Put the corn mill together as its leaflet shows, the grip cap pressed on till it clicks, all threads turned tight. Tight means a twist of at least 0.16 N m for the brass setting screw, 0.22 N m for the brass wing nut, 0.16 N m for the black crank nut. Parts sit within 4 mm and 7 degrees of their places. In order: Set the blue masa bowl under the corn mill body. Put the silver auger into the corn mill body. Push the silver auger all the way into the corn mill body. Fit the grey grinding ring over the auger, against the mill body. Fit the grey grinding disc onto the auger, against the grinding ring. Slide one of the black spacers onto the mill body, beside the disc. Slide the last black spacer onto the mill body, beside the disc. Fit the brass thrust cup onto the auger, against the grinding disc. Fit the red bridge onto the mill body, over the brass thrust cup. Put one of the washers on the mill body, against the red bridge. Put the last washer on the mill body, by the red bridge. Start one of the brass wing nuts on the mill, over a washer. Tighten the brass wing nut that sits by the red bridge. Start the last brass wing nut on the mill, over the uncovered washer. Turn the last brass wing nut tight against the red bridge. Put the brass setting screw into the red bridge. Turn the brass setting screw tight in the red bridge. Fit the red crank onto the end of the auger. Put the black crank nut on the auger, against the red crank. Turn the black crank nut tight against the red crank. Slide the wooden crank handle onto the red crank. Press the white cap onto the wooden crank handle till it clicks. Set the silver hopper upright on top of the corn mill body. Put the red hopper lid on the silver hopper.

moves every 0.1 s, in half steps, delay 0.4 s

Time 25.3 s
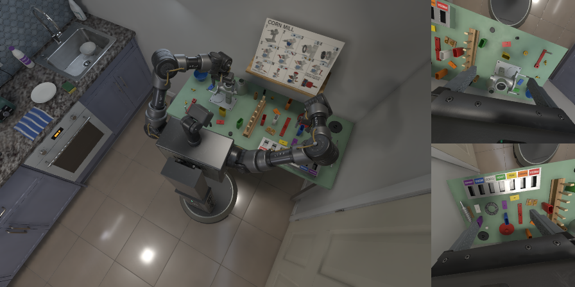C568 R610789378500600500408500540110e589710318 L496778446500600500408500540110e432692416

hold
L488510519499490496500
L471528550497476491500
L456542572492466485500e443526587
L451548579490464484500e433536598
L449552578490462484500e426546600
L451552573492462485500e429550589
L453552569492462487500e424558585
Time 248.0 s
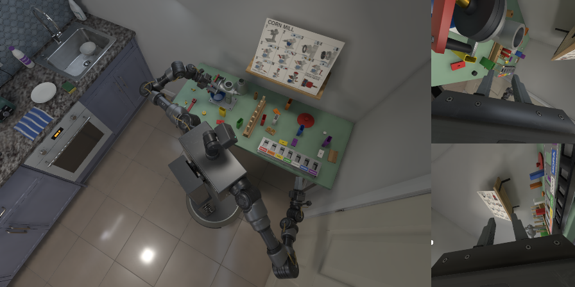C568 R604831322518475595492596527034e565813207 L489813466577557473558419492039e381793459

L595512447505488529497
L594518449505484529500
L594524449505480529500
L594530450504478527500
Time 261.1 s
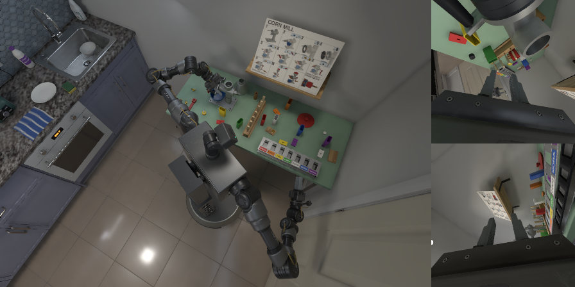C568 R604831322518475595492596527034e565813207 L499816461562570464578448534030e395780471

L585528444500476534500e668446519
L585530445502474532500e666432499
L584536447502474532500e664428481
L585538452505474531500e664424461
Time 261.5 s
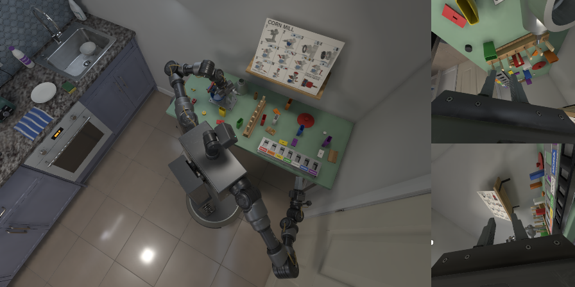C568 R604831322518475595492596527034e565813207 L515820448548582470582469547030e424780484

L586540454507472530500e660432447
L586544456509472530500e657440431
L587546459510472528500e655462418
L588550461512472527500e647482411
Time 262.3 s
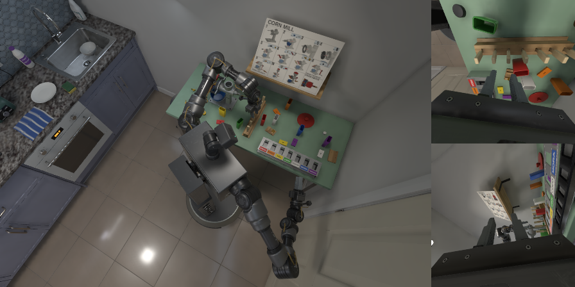C568 R604831322518475595492596527034e565813207 L550835428515598488566499575030e490755471

L586576473
L572588479
L551594485
L528570492
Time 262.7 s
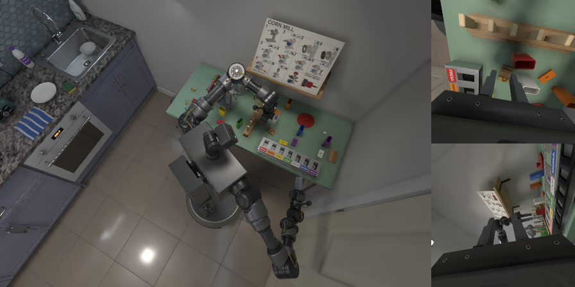C568 R604831322518475595492596527034e565813207 L568847421501600499552501585030e516757450

L509532497
hold
hold
hold
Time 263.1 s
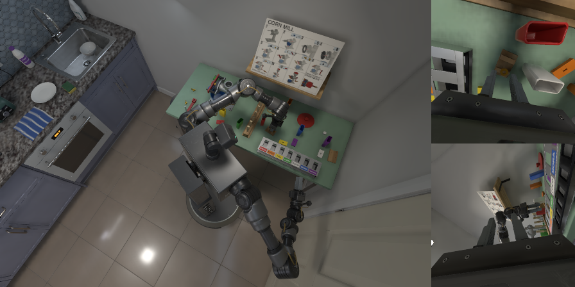C568 R604831322518475595492596527034e565813207 L582864416500600500551500586030e529771436

hold
hold
L499502502
hold
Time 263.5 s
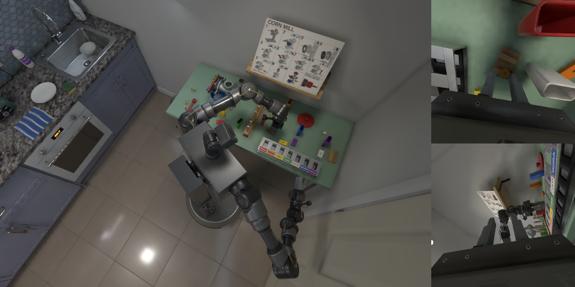C568 R604831322518475595492596527034e565813207 L584867416500600500551500586030e530774435

hold
hold
L501512503
L503522505499498502500
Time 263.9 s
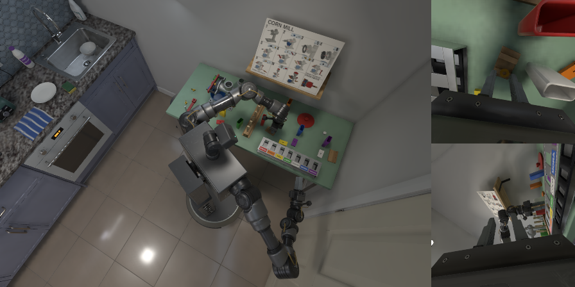C568 R604831322518475595492596527034e565813207 L584868416500600500551500586030e530774435

L501520504
L501510503
L500504500
hold
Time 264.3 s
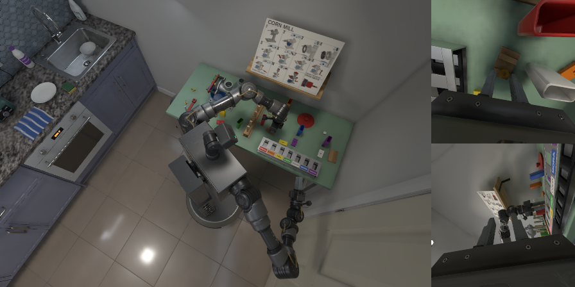C568 R604831322518475595492596527034e565813207 L584869416500600500551500586030e530775435

hold
L498500499500500500470
hold
hold
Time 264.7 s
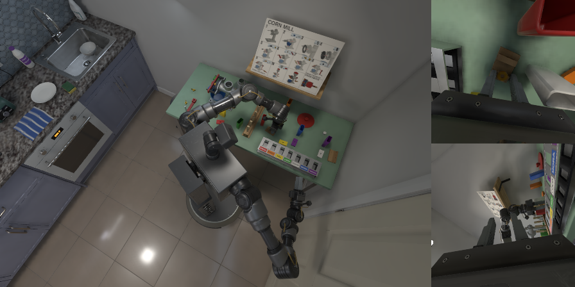C568 R604831322518475595492596527034e565813207 L584871417499600500550501586029e531777435

hold
hold
hold
hold
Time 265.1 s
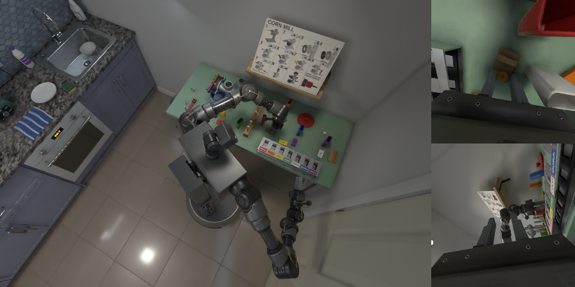C568 R604831322518475595492596527034e565813207 L584871417500600500550501586030e531777435

hold
L500496500
L500486500
L500476500
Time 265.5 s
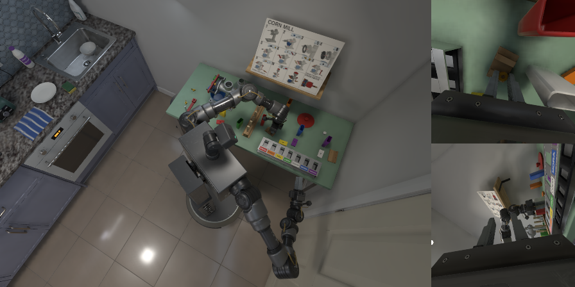C568 R604831322518475595492596527034e565813207 L584871417500600500550501586020e531777435

L500472500
L500478500
hold
L499498502
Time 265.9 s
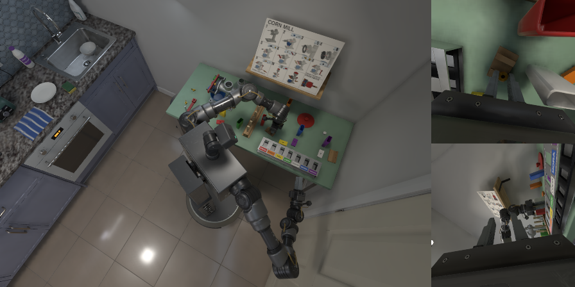C568 R604831322518475595492596527034e565813207 L584870417500600500550500586019e531776435

hold
hold
hold
hold
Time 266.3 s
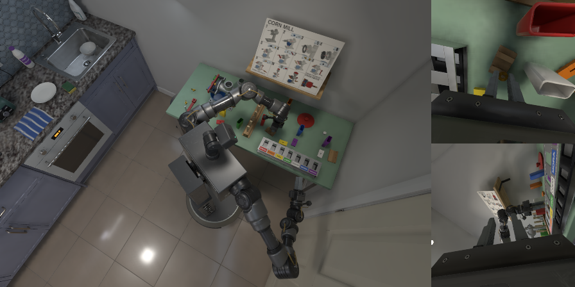C568 R604831322518475595492596527034e565813207 L584866417500600500550500586019e530774435

hold
L486460506495506490500
L466422514490510480500
L445402526488514473500
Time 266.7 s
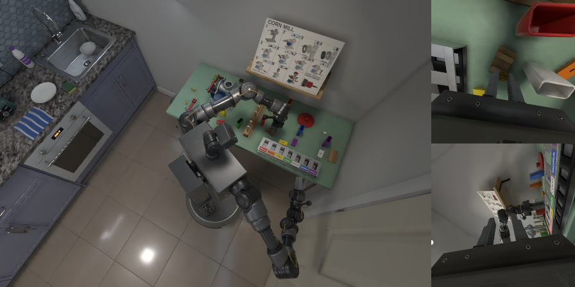C568 R604831322518475595492596527034e565813207 L584866417500600500550501586019e530774435

L431410532486514472500
L424420534486514472500e376458609
L421428536488514473500
L416432538490516472500
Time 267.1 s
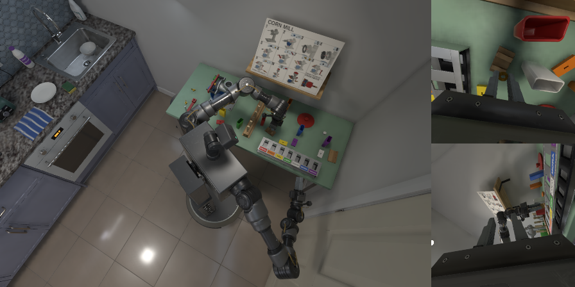C568 R605831321518475595492596527034e565813207 L582859418506600497553499585019e524769444

L411436541490514472500
L408442544490514472500
L407446546491514470500
L405452547493514468500
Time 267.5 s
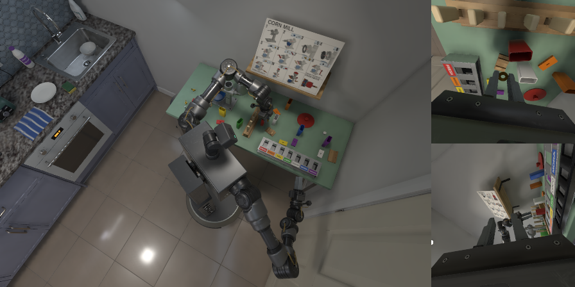C568 R604831322518475595492596527034e565813207 L569844424522597488560496580019e500760466

L406456545493514468500e315532526
L405460547493514468500e313538507
L405462547495512469500
L402468550495512469500
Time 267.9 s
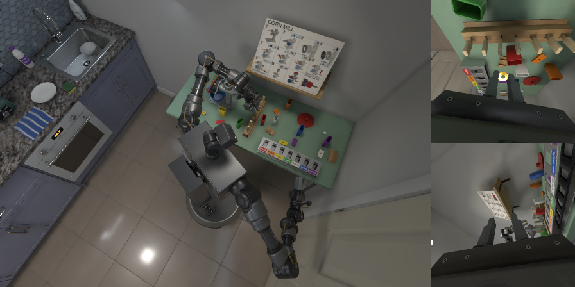C568 R604831322518475595492596527034e565813207 L549831434542588478566487574019e468761481

L403472553495512469500
L402476555496510467500
L401480554498510468500
L401484554498510466500
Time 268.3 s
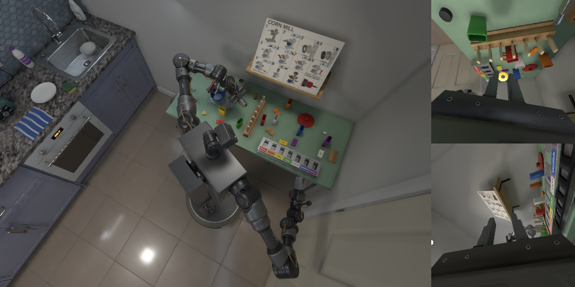C568 R604831322518475595492596527034e565813207 L530822443558576470569474568019e431769484

L400490556498510466500
L402496555500508466500e412544421
L402500557500508466500e430536431
L404508557500508466500e448528445
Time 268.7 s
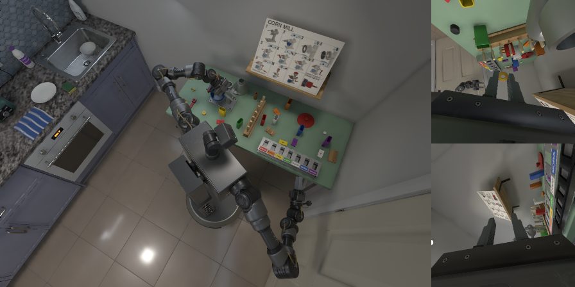C568 R604831322518475595492596527034e565813207 L510817454571560463566461564019e398781473

L403516559500508466500e462514456
L407522560500506466500e476508471
L411530562500506466500
L418544560500506466500
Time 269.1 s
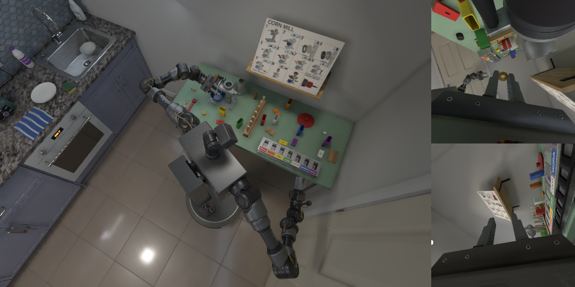C568 R604831322518475595492596527034e565813207 L490815466581542459559446560019e378790457

L432556556500504466500
L467564536500504468500
L503562516500504475500
L518540504500502485500
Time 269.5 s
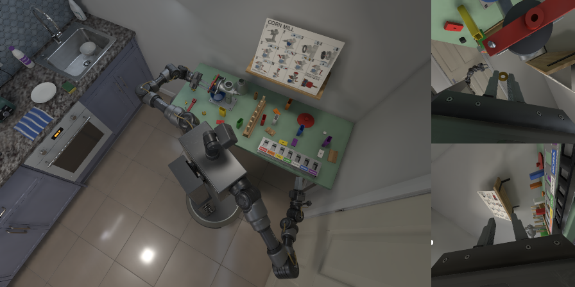C568 R604831322518475595492596527034e565813207 L470819478587521455547433558019e372792450

hold
hold
hold
hold
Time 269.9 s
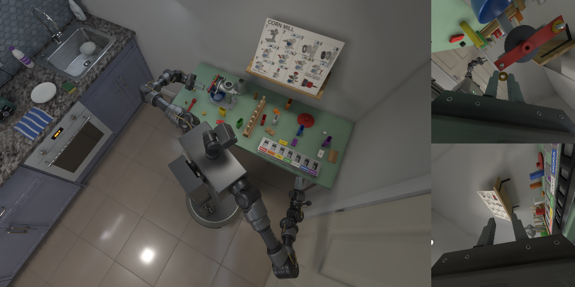C568 R604831322518475595492596527034e565813207 L462831486588502452532424557019e376797454

L502500501
hold
hold
hold
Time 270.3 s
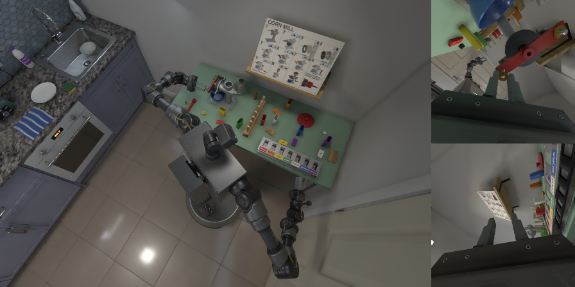C568 R604831322518475595492596527034e565813207 L463833486588500452531423556019e377798455

L505500497
L509502499
L507502498
hold
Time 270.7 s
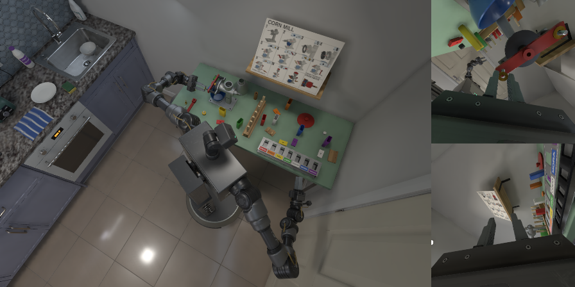C568 R604831322518475595492596527034e565813207 L464833486588500452531423556019e377798455

hold
hold
hold
L508500496
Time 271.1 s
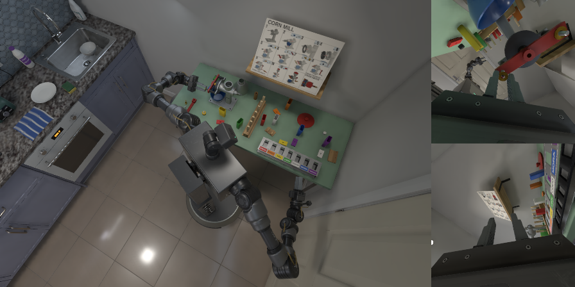C568 R604831322518475595492596527034e565813207 L465833486588500452531423556019e378799455

L513500494501498498500
L518500491
L515498492
L515500492
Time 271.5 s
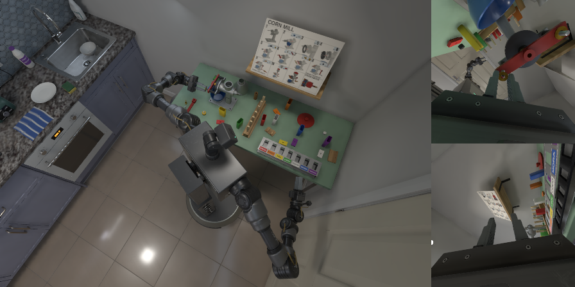C568 R604831322518475595492596527034e565813207 L465833485588500452531423556019e378799455

L513500494
L508500496
hold
hold
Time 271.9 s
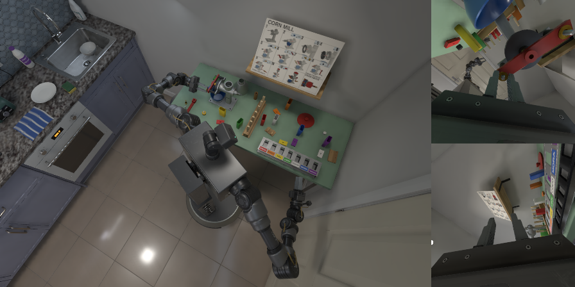C568 R604831322518475595492596527034e565813207 L468833484588499453530423556019e377801454

R516470528 L500500500500500500511
R533442559 L498500499
R544424577 L489500507
R540432572 L479502512
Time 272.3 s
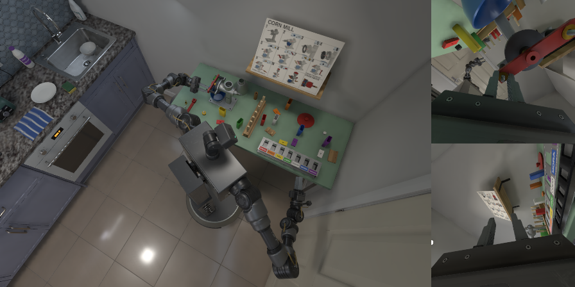C568 R604831322518475595492596527034e565813207 L469833483588500453530423556019e378801454

R525454546 L482500509
R509480518 L491500503
hold
hold
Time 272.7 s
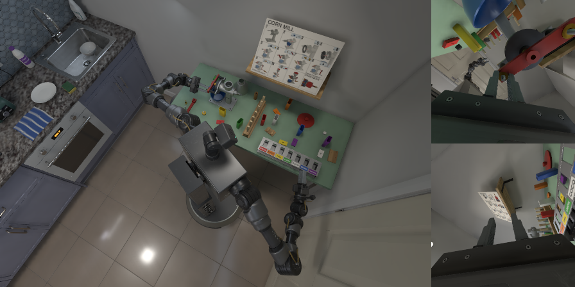C568 R610822331518475595492596527034e570816211 L468833483588500453530423556019e377801454

hold
R500500500
hold
hold
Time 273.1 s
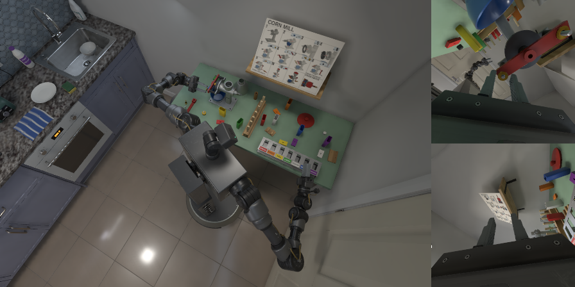C568 R613816337518475595492596527034e573818214 L466833485588499453530423556030e377800454

hold
hold
B501500503
B503500510
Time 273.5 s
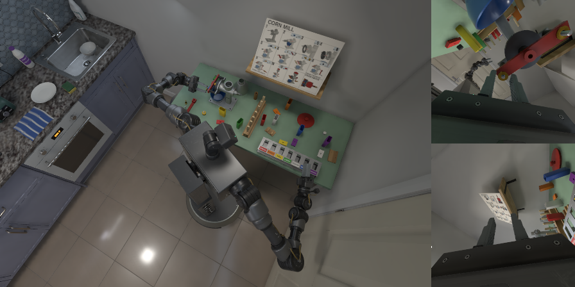C568 R613816337518475595492596527034e573818214 L466834485588500453530423556030e377800454

B507500522
R501500503 B512500536
L499500502 B516501547
B519501557
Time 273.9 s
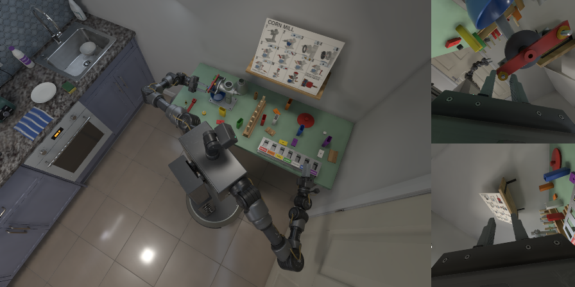C568 R613816337518475595492596527034e574818215 L466833485588500453530423556030e377800454

R501502504 L497502501 B521501565
B524502571
L498500499 B526502579
R499500502 B527502581
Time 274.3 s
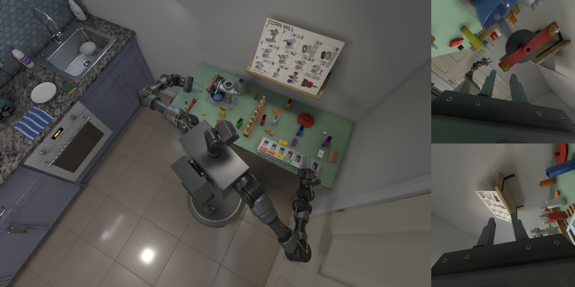C568 R615816352509475596490596526034e587818227 L455833486592500461525423559030e370800448

L499500502 B527502582
B527502582
B527502581
B526502577
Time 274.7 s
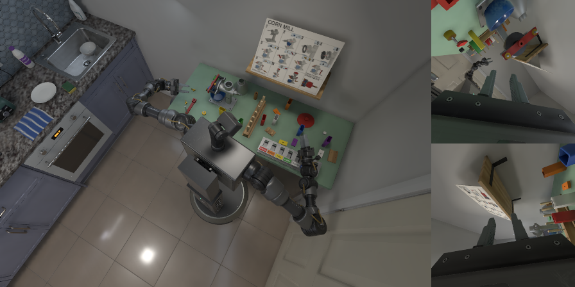C568 R614816387490475596485596523034e612819259 L431833486598500480512423563030e355800432

B523502570
B521502562
B518501552
R501498496 L501498498 B515501542
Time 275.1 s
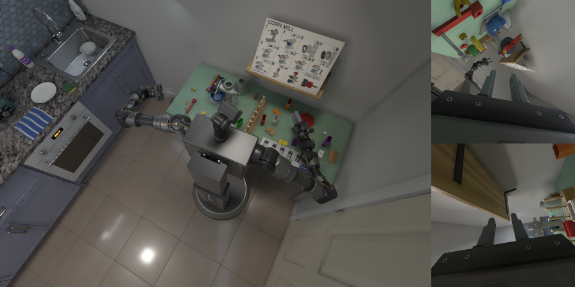C568 R605816427467475591480596519034e632819301 L403833480600500504497423564030e342800410

L502500501 B510501532
L504500501 B506501521
R501500496
L503498499
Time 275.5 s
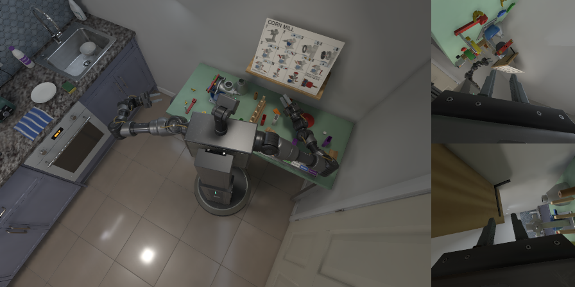C568 R591816456451475584477596515034e641819337 L383833471598500522486423562030e336800391

hold
hold
hold
R500500500
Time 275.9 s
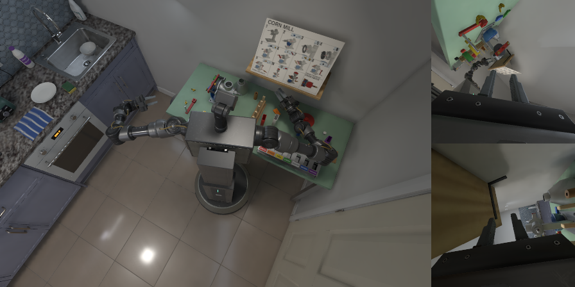C568 R585816465446475580476596514034e643819350 L377834468596499528482423561030e335800384

hold
hold
hold
B500500500
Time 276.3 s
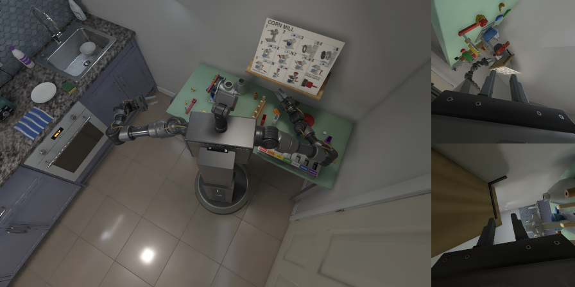C568 R585816465446475580476596514034e643819349 L377833468596500528482423561030e335800384

hold
hold
hold
hold
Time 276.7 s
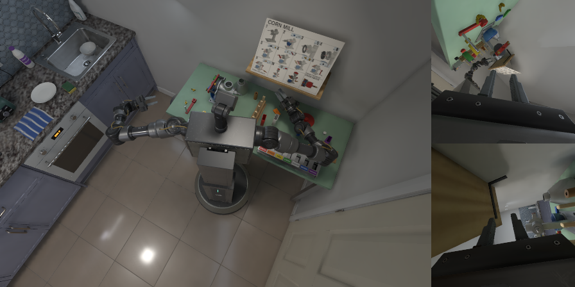C568 R585816465446475580476596514034e643818349 L377833468596500528482423561030e335800384

hold
hold
hold
hold
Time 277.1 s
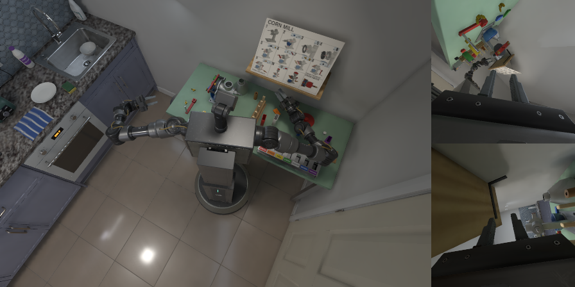C568 R585816465446475580476596514034e643818349 L377833468596500528482423561030e335800384

hold
hold
hold
hold
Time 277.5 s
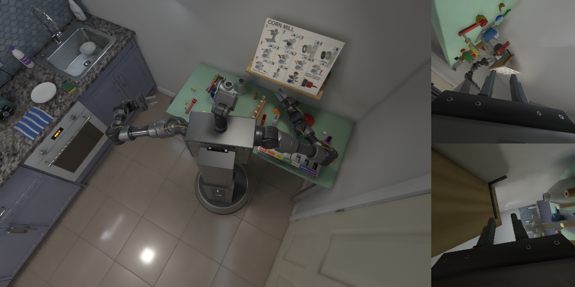C568 R585816465446475580476596514034e643818349 L377833468596500528482423561030e335800384

hold
hold
hold
hold
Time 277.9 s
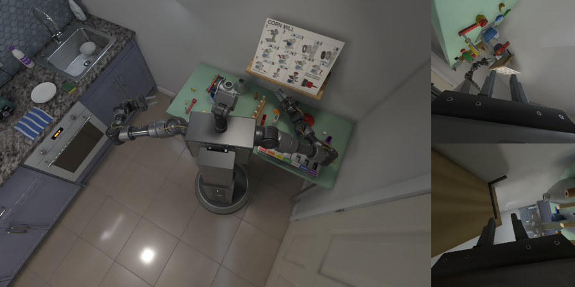C568 R585816465446475580476596514034e643818349 L377833468596500528482423561030e335800384

hold
hold
hold
hold
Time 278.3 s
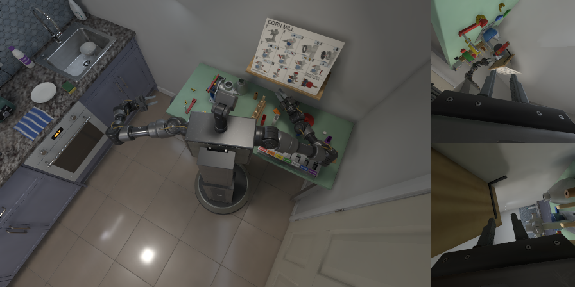C568 R585816465446475580476596514034e643818349 L377833468596500528482423561030e335800384

hold
hold
hold
hold
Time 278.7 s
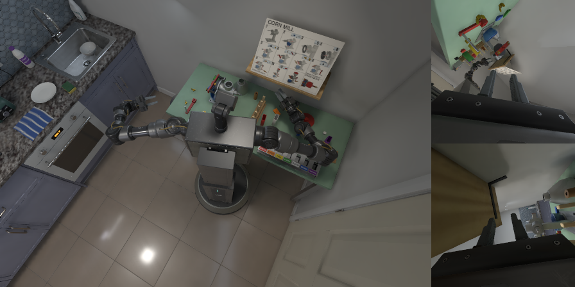C568 R585816465446475580476596514034e643818349 L377833468596500528482423561030e335800384

hold
hold
L509506505496500507500
L518510510489498513500
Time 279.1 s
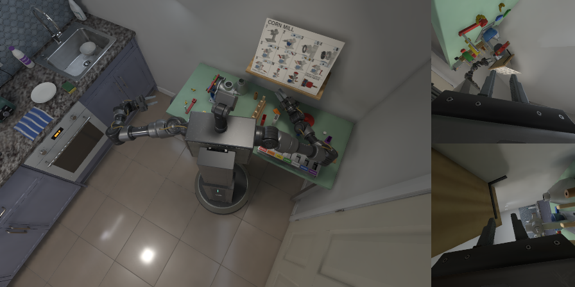C568 R585816465446475580476596514034e643818349 L377833468596500528482423561030e335800384

L529516516483498520500
L534520519479498525500
L537522522478498529500
L537522522480496529500
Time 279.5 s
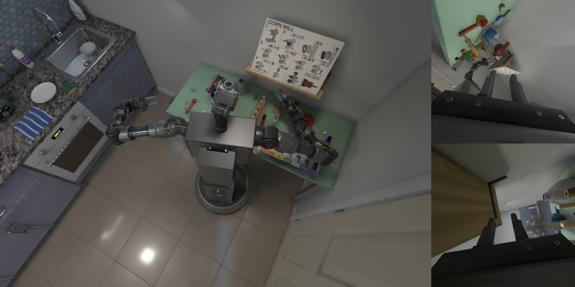C568 R585816465446475580476596514034e643818349 L378834468596501528483423562030e335799384

L536522520478494529500
L536522520478494529500
L536522520478494529500
L536522520478494529504
